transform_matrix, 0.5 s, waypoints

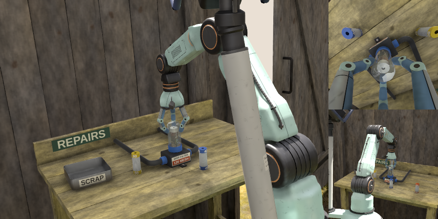R 483 -149 964, 0 0 -100, 98 22 0, 44, tips 0 -30 147, 26 15 146, -26 15 146. Base. Camera -421 810 1426, 67 -68 -28, -72 -69 -7
matrix: -0.220 0.975 -0.004 0.483 0.975 0.220 -0.003 -0.149 -0.002 -0.004 -1.000 0.964; gripper: 0.044; thumb: 0.000 -0.030 0.147; index: 0.026 0.015 0.146; middle: -0.026 0.015 0.146
base: 0.000 0.000 0.000

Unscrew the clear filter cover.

matrix: -0.972 0.233 -0.005 0.483 0.233 0.972 -0.002 -0.149 0.004 -0.004 -1.000 0.965; gripper: 0.029; thumb: 0.000 -0.013 0.140; index: 0.007 0.004 0.137; middle: -0.006 0.004 0.137
